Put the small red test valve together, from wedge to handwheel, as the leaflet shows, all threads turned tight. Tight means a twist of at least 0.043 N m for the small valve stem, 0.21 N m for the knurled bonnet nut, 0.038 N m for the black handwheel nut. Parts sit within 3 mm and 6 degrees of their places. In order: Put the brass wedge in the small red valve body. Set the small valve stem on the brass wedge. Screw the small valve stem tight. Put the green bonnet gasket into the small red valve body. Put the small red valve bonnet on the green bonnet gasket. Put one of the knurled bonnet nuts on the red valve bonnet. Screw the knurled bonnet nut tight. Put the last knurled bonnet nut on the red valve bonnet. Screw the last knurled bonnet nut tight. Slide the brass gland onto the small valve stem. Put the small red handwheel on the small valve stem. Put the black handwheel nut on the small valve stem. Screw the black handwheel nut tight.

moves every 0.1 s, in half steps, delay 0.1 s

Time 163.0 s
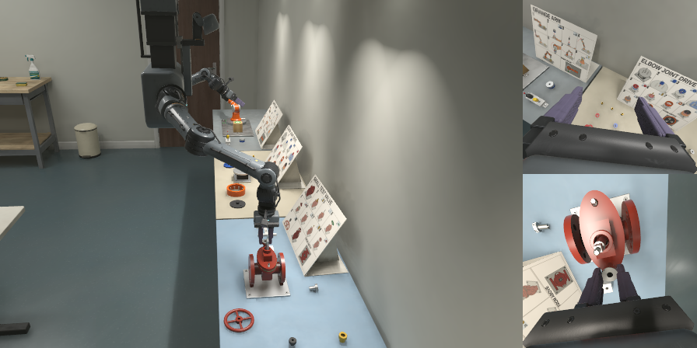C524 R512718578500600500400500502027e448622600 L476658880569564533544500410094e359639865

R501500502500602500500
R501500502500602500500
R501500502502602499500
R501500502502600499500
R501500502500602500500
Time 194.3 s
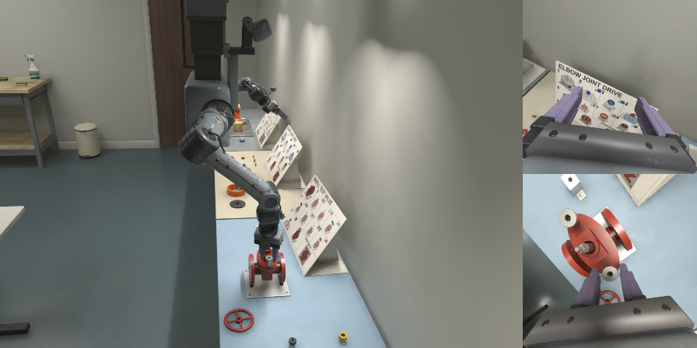C524 R515717551505599515594500466036e459598526 L539657815570564531541500409094e422639805

R500502500483500506500
R499500498489500504500
hold
R500502500498500501500
R500502500500500500464
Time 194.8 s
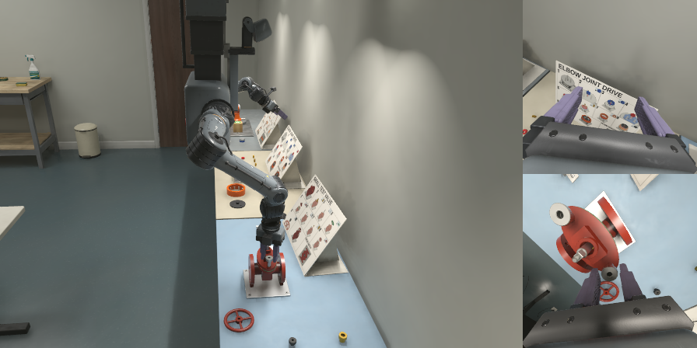C524 R515717550500600501594500466036e463601526 L540657815570564531541500409094e422639805

hold
hold
hold
hold
hold
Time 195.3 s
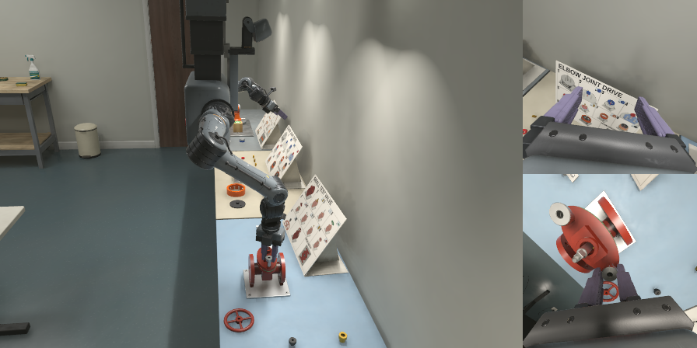C524 R515718550500600501594501466027e464601526 L539657815570564531541500409094e422639805

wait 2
R500500500500544500500
R500500500500590500500
R500500500498604501500
R500500500498604501500e493506498
R502500499500606500500
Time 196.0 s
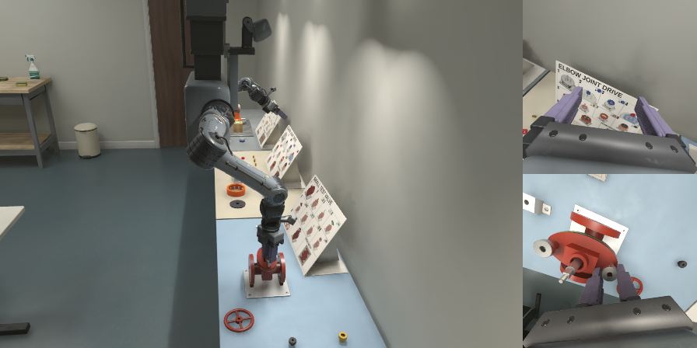C524 R515718550500600500555500416027e464601526 L539657815570564531541500409094e422639805

R502500499500606500500
R502500499500606500500
R502500499500606500500
R502500499500604500500
R502500499500604500500
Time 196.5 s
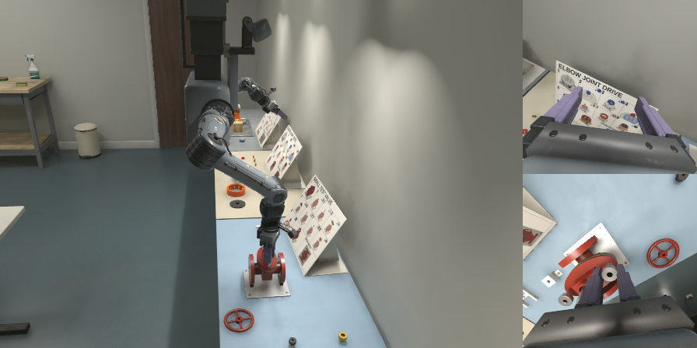C524 R515718551500600501458501409027e463602526 L539657815570564531541500409094e422639805

R502500499498606501500
R502500499498606501500e497508499
R502500499500606500500
R501500497500606500500
R501500497500604500500
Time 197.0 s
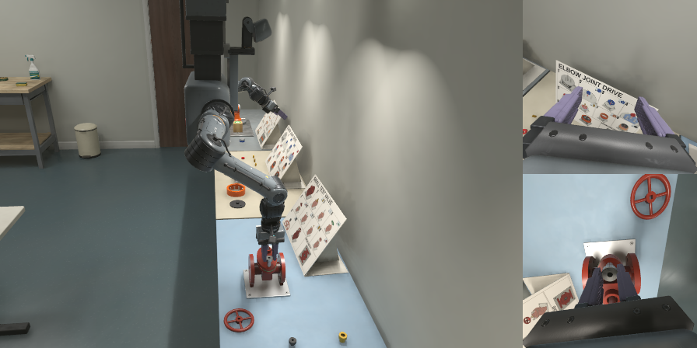C524 R515718551500600500401500488027e462602526 L539657815570564531541500409094e422639805

R501500497498604501500
R499500498498606501500
R499500498500606500500
R499500498500606500500e497506499
R499500498500604500500
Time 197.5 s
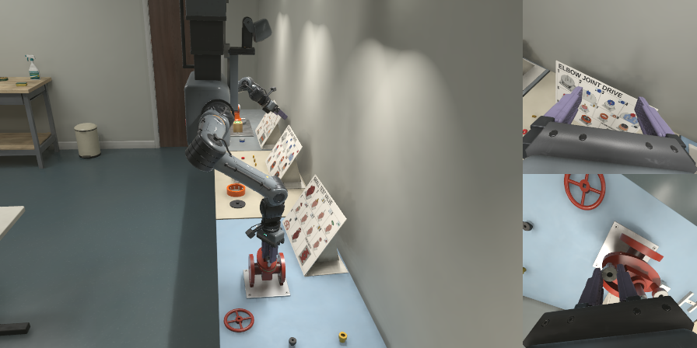C524 R515718551500600500438500578027e463602526 L540657815570564531541500409094e422639805

R499500498500604500500
R499500498500606500500
R500500500500606500500
R500500500500606500500
R500500500500604500500e495508498
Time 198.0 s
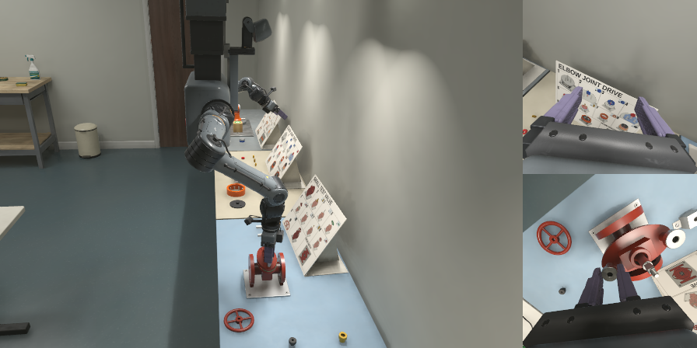C524 R515718550500600500534500594027e462603526 L540657815570564531541500409094e422639805

R500500500500598500510
R500500500500560500509
R500500500500520500500
hold
hold
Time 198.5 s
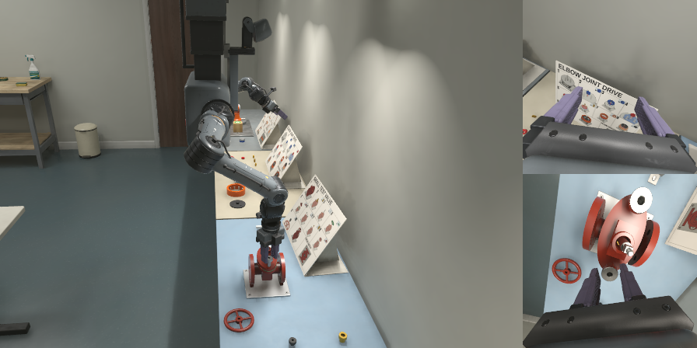C524 R515718550500600500580500561036e462604526 L540657815570564531541500409094e422639805

hold
R500500500500492500500
R500500500500456500500
R500500500500416500500
R500500500500398500500
R500500500500396500500
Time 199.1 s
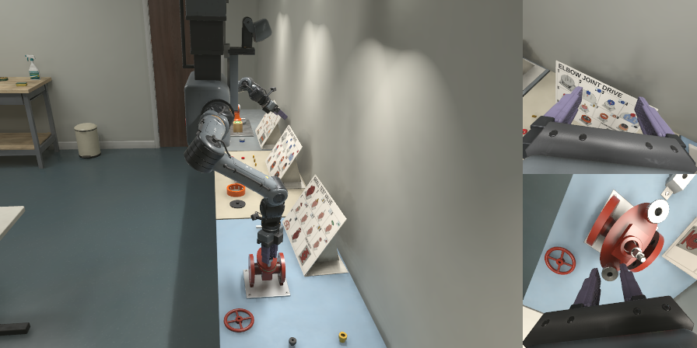C524 R515718550500600500555500584036e462604526 L539657815570564531541500409094e422639805

R500500500500396500500
R500500500500396500500
R500500500500394500500e499504498
R500500500500394500500
R500500500500396500500
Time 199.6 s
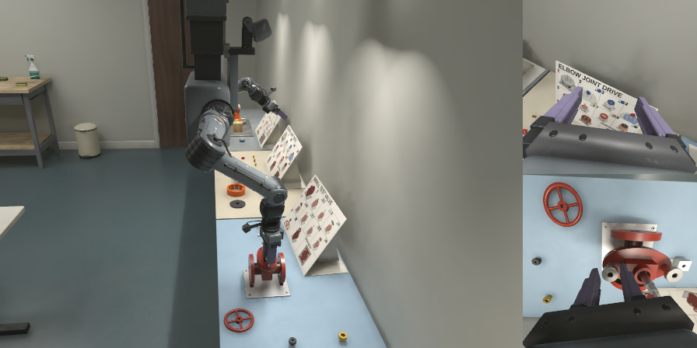C524 R515718550500600500458500591036e462603526 L540657815570564531541500409094e422639805

R500500500498396501500
R500500500500396500500
R500500500500396500500
R500500500500396500500
R500500500500396500500e497504499
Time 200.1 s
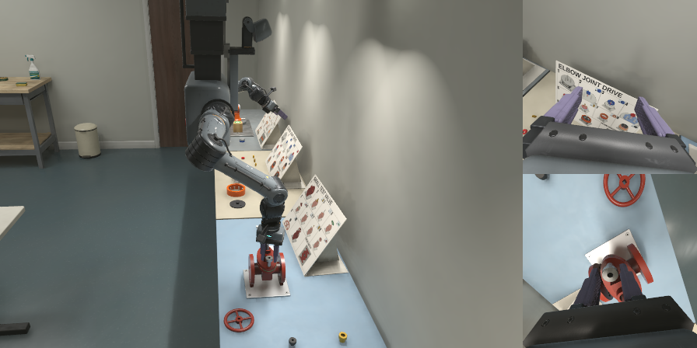C524 R515718550500600500401500513036e463602526 L539657815570564531541500409094e422639805

R500500500500396500500
R500500500500396500500
R500500500500394500500
R500500500500396500500
R500500500502396499500
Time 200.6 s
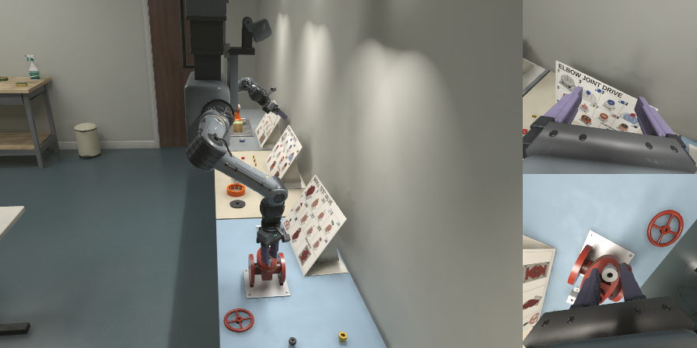C524 R515718550500600500437500423036e463602526 L540657815570564531541500409094e422639805

R500500500502396499500
R500500500500396500500e497502499
R500500500500394500500
R501500502500394500500
R500500500500396500500
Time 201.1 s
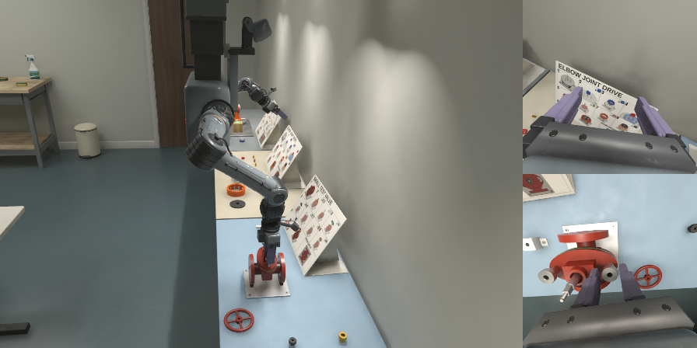C524 R515718550500600500532501405036e463602526 L539657815570564531541500409094e422639805

R500500500500396500500
R500500500500404500500
R500500500500440500500
hold
hold
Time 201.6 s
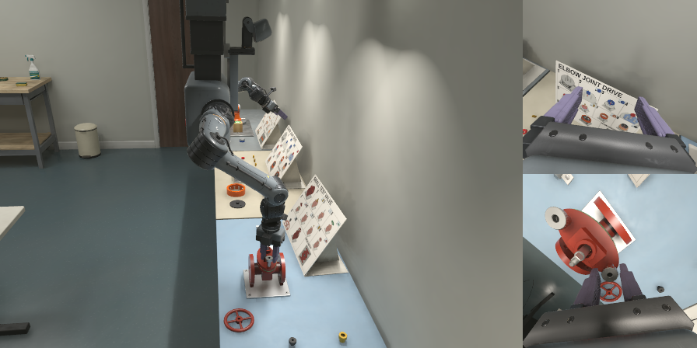C524 R515718551500600500593500463036e464601526 L539657815570564531541500409094e422639805

R498500501502500499464
hold
R499500498
hold
hold
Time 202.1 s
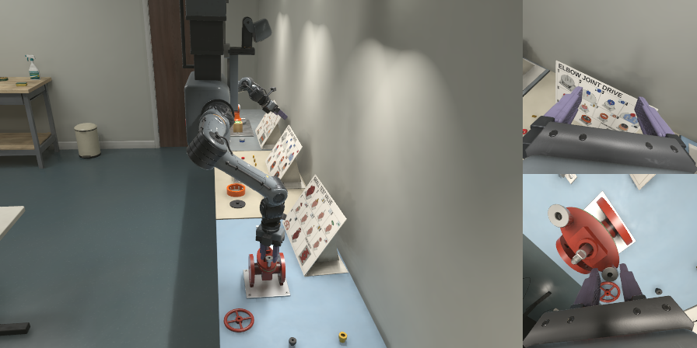C524 R515718550500600501593500464036e464601526 L539657815570564531541500409094e422639805

hold
hold
hold
R500500500498546501500
R500500500498590501500e493506498
R500500500500604500500
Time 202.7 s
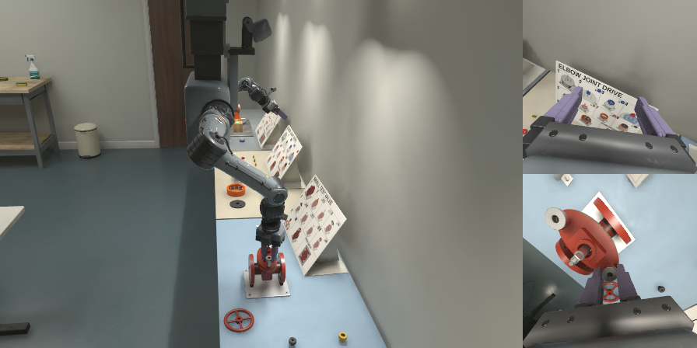C524 R515718550500600500587500450027e464601526 L539657815570564531541500409094e422639805

R500500500500606500500
R500500500500604500500
R502500499500604500500
R502500499500606500500
R502500499500606500500
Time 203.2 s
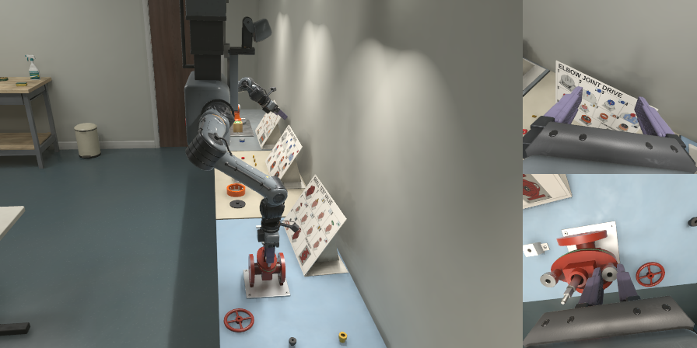C524 R515718551500600500505500400027e463602526 L539657815570564531541500409094e422639805

R502500499500606500500
R502500499500606500500e497508499
R502500499500604500500
R502500499500604500500
R502500499498606501500
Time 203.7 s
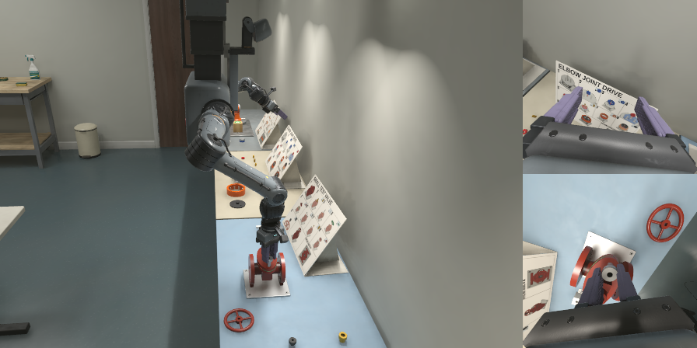C524 R515718551500600500417501444027e463602526 L539657815570564531541500409094e422639805

R502500499498606501500
R502500499500604500500
R499500498500604500500
R499500498500606500500e497506499
R499500498500606500500
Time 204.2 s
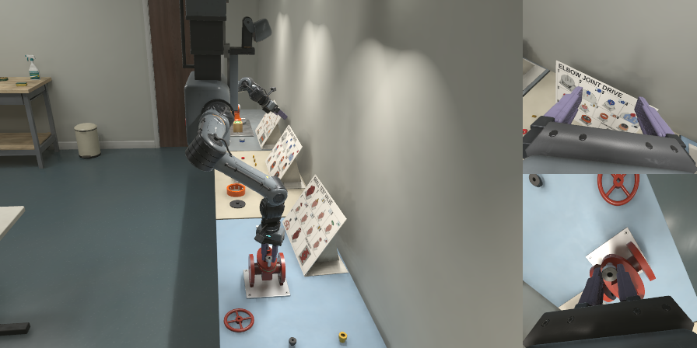C524 R515718551500600500409500540027e463602526 L539657815570564531541500409094e422639805

R500500500500606500500
R500500500500606500500
R500500500500604500500
R500500500500604500500e497506499
R500500500500606500500
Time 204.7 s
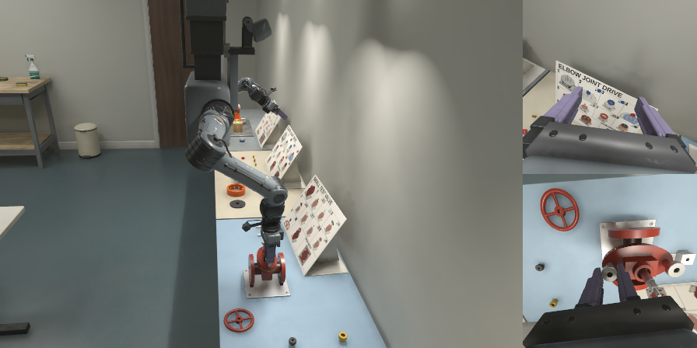C524 R515718551500600500486500599027e463603526 L539657815570564531541500409094e422639805

R500500500500606500500
R500500500500604500500
R500500500500598500510
R500500500500562500509
hold
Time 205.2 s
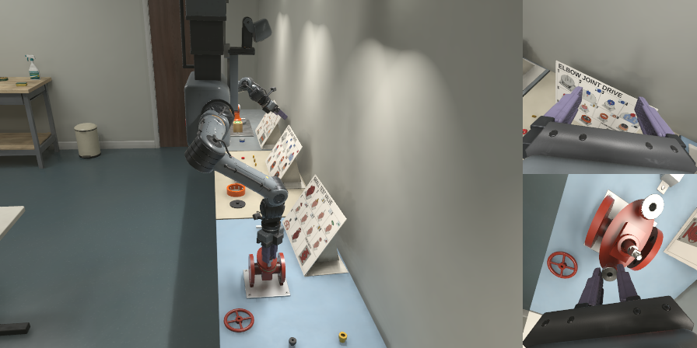C524 R515718550500600500576500565027e462603526 L539657815570564531541500409094e422639805

hold
hold
hold
R500500500500492500500
R500500500500456500500
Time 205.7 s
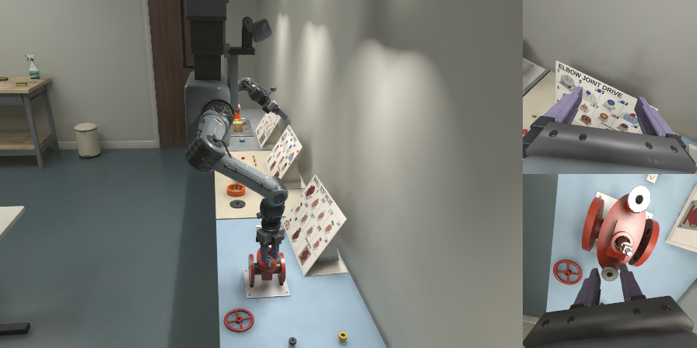C524 R515718550500600500581500559036e462603526 L539657815570564531541500409094e422639805

R500500500500416500500e499504498
R500500500500398500500
R500500500500396500500
R500500500500394500500
R500500500500394500500
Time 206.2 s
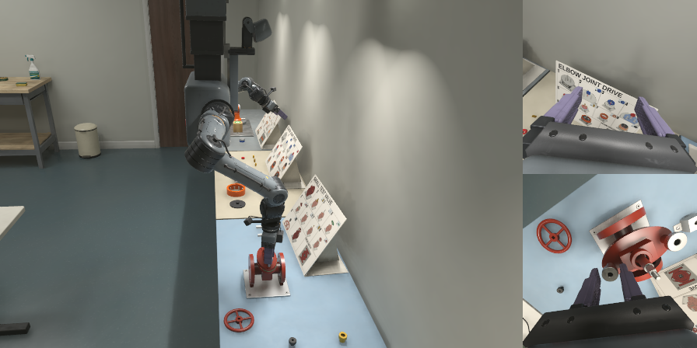C524 R515718550500600500510500599036e462603526 L539657815570564531541500409094e423639805

R500500500500394500500
R500500500500394500500e497500499
R500500500500396500500
R500500500500396500500
R500500500500394500500
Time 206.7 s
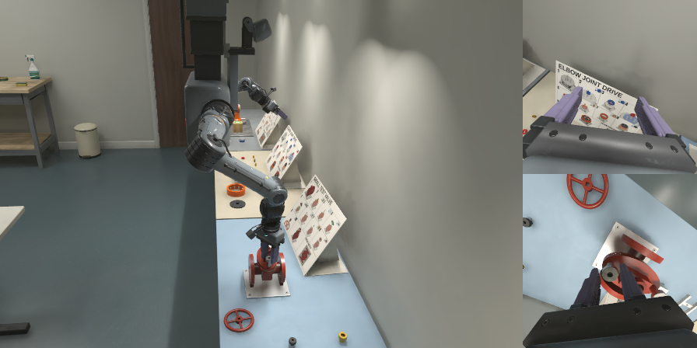C524 R515718550500600500421500561036e463603526 L539657815570564531541500409094e422639805

R500500500500394500500
R500500500500396500500e497502499
R500500500500396500500
R500500500500396500500
R500500500500394500500
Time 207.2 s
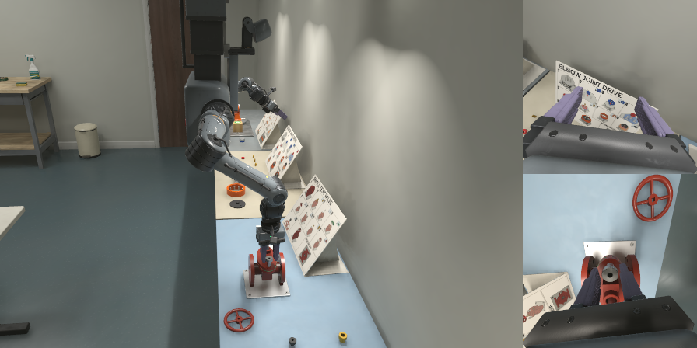C524 R515718550500600500406500465036e463603526 L539657815570564531541500409094e422639805

R500500500499394498500
R500500500499396498500
R500500500500396500500
R500500500500396500500e497504499
R500500500500394500500
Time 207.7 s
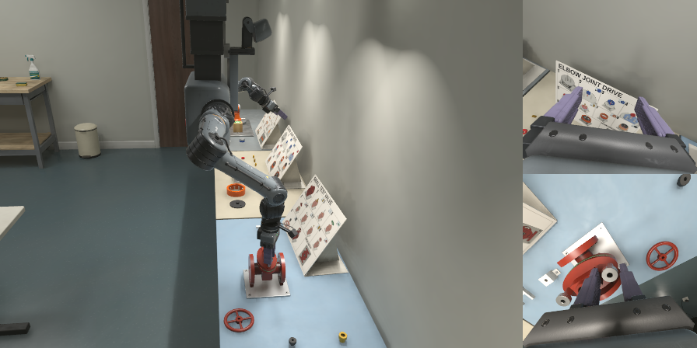C524 R515718550500600500481500402036e464601526 L540657815570564531541500409094e422639805

R500500500500394500500
R500500500500396500500
R500500500500396500500
R500500500500394500500
R500500500500402500500
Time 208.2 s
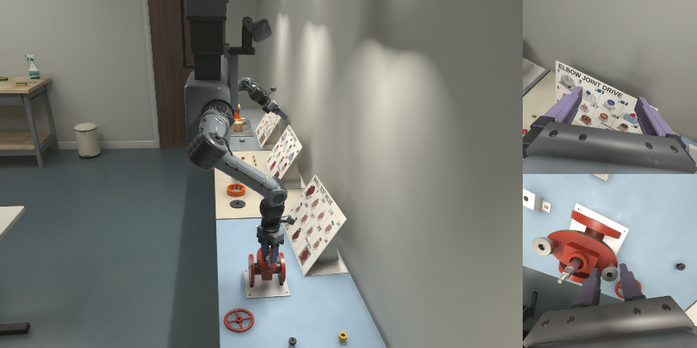C524 R515718550500600500573500432036e464601526 L539657815570564531541500409094e422639805

R500500500500440500500
hold
hold
R500500500500500500464
hold
hold
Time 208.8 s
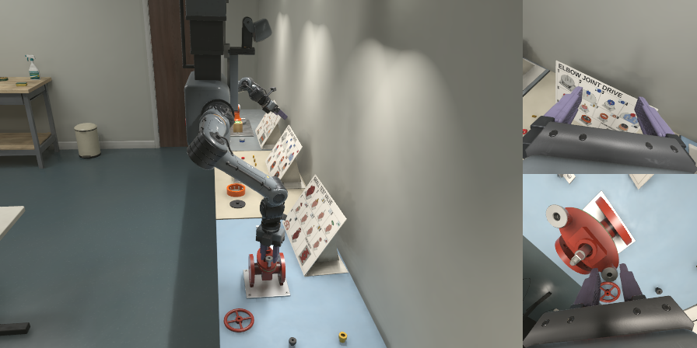C524 R515718551500600500593500463036e464601526 L539657815570564531541500409094e422639805

hold
hold
hold
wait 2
R500500500500546500500
R500500500500590500500e496504500
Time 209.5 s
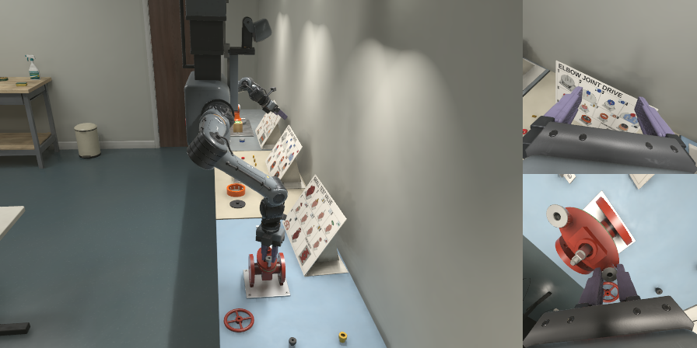C524 R515718551500600500591500458027e464601526 L539657815570564531541500409094e422639805

R500500500500604500500
R500500500500604500500
R500500500500604500500
R500500500500606500500
R500500500500606500500e497508499
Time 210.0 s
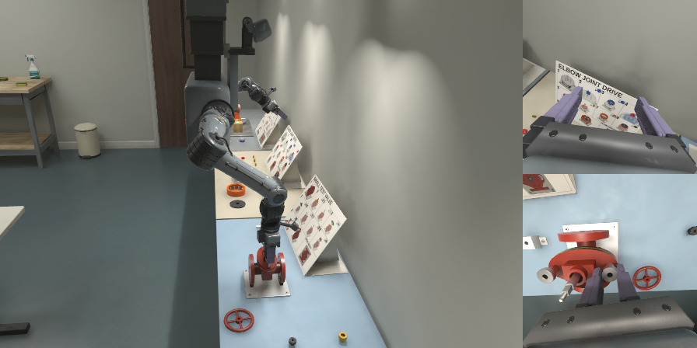C524 R515718551500600500514500401027e464601526 L539657815570564531541500409094e423639805

R500500500500604500500
R500500500500604500500
R500500500500606500500
R500500500500606500500
R500500500500606500500
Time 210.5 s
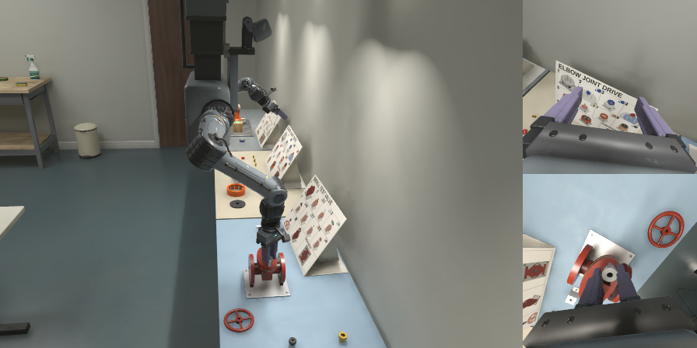C524 R515718550500600500423500436027e463602526 L540657815570564531541500409094e422639805

R500500500500606500500
R500500500500606500500e497506499
R500500500500604500500
R500500500500604500500
R500500500500606500500
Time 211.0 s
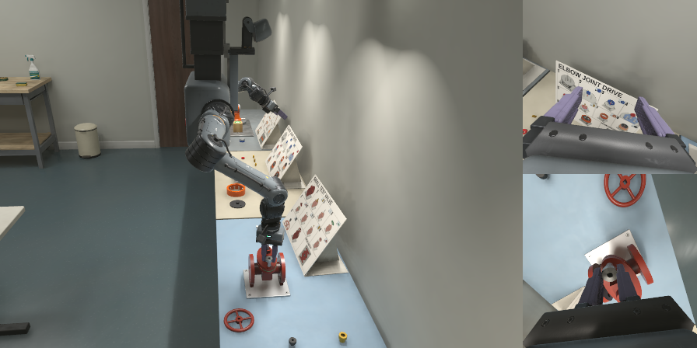C524 R515718550500600500405500531027e463603526 L539657815570564531541500409094e422639805

R500500500500606500500
R500500500500604500500
R500500500500604500500e495508498
R500500500500606500500
R500500500500606500500
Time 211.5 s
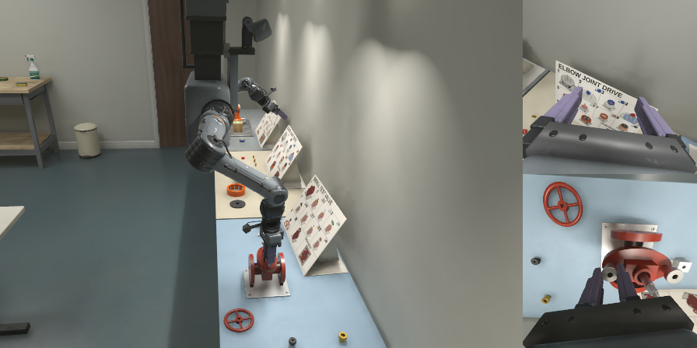C524 R515719551500600500477500597027e463603526 L540657815570564531541500409094e422639805

R500500500500606500500
R500500500500606500500
R500500500500604500500
R500500500500598500510
R500500500500560500500
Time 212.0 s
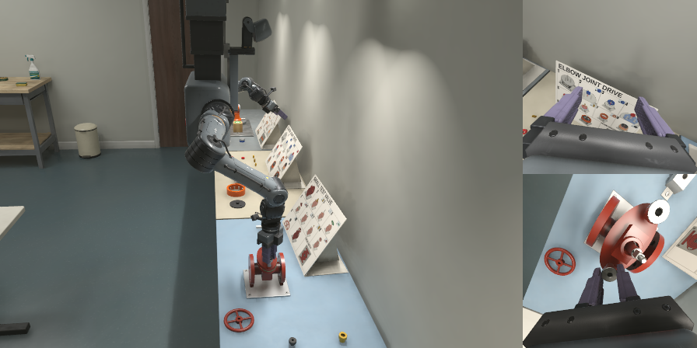C524 R515719551500600500570500572027e463604526 L539657815570564531541500409094e422639805

R500500500500520500500
hold
hold
hold
R500500500500492500500
R500500500500454500500
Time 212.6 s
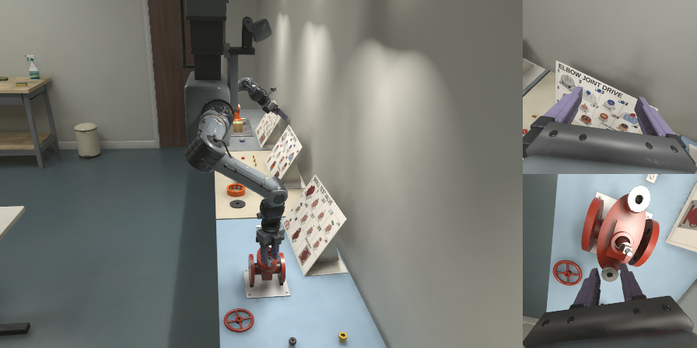C524 R515719551500600500581500558037e463603526 L539657815570564531541500409094e422639805

R500500500500414500500e499504498
R500500500500398500500
R502500499500396500500
R500500500500396500500
R500500500500394500500
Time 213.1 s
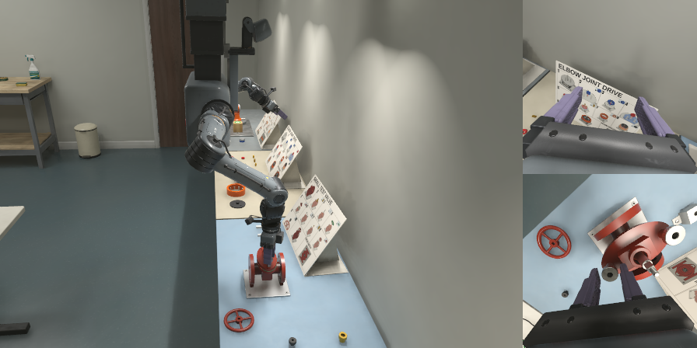C524 R515719550500600500520500598037e463604526 L539657815570564531541500409094e422639805

R500500500500394500500
R500500500500396500500
R500500500500396500500e495504498
R500500500500394500500
R500500500499394498500
